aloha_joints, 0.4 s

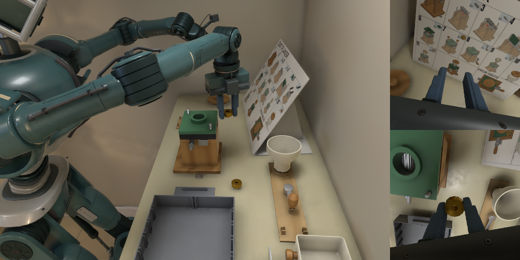R joints 108 3 -106 59 -67 86 -48, 544 7 199, 1 1 -100, 98 19 1, 28. L joints 94 59 -83 104 -121 70 54, 595 303 245, 71 6 -70, 9 -100 1, 29. Torso joints 411. Base. Camera 420 -754 618, 3 85 -52, 99 -8 -8
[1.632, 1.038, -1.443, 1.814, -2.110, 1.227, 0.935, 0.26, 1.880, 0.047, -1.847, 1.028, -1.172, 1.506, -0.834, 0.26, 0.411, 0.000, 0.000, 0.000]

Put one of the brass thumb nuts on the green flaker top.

[1.633, 1.037, -1.443, 1.814, -2.110, 1.228, 0.935, 0.26, 1.907, 0.126, -1.841, 1.317, -1.184, 1.431, -0.779, 0.00, 0.411, 0.000, 0.000, 0.000]
